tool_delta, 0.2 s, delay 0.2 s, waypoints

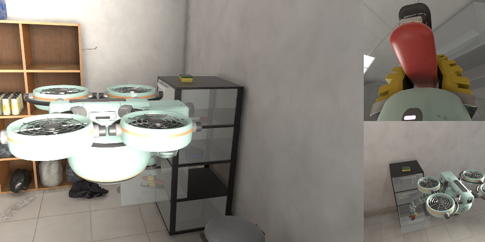R -130 903 1691, 19 98 -3, 21 0 98, 20. Camera 926, 1 28 96, 100 -4 0

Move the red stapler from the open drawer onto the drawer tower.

R503500479500500500480
